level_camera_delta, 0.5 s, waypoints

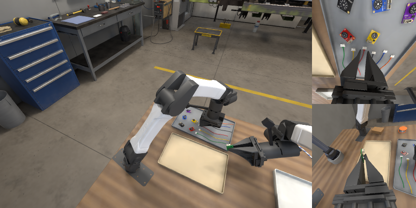R 269 476 264, -93 37 6, 8 5 100, 7. L 244 624 490, 7 100 -2, 53 -2 84, 18. Camera 649, 0 70 72, 100 0 0

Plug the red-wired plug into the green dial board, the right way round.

R500500500500500500493 L501509500499498501500
